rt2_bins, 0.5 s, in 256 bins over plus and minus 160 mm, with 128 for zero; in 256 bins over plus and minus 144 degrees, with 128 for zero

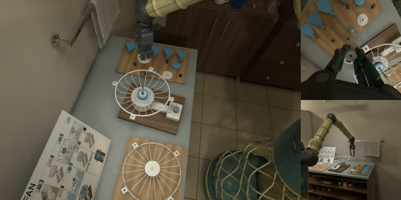R 829 -370 209, 0 0 -100, -47 88 0, 29. Base. Camera 721 311 939, 5 -50 -86, -99 -16 4

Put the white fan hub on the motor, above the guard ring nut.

0 116 210 166 128 128 138 255 128 128 128
